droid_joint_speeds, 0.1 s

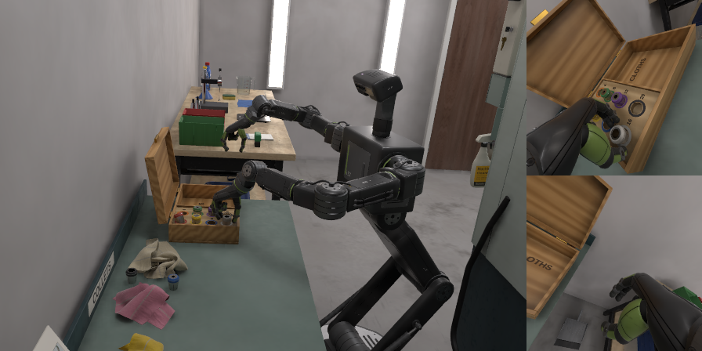R joints 95 90 -78 114 -111 81 -132, 426 -469 188, 1 1 -100, 90 -43 0, 46, tips 15 16 124, 23 77 126, 6 77 125, -10 41 66, -22 39 59. L joints 87 20 -88 85 -108 56 -156, 555 -33 84, 1 0 -100, -71 70 0, 41, tips 15 -17 124, 24 -73 125, 6 -73 125, -10 -40 59, -21 -39 54. Torso joints 397. Base. Camera 914 1401 792, -30 -89 -35, -95 29 7

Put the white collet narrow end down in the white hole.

[0.00, 0.00, 0.00, 0.00, 0.00, 0.00, 0.00, 0.52, 0.000, 0.000, 0.000, 0.000, 0.000, 0.000, 0.000, 0.000, 0.000, 0.000, 0.000, 0.000, 0.000, 0.000, 0.000, 0.07, 0.00, 0.04, 0.01, 0.07, 0.07, -0.01, 0.63, 0.000, 0.000, 0.000, 0.000, 0.000, 0.000, 0.000, 0.000, 0.000, 0.000, 0.000, 0.000, 0.000, 0.000, 0.000, 0.000, 0.000, 0.000, 0.00]
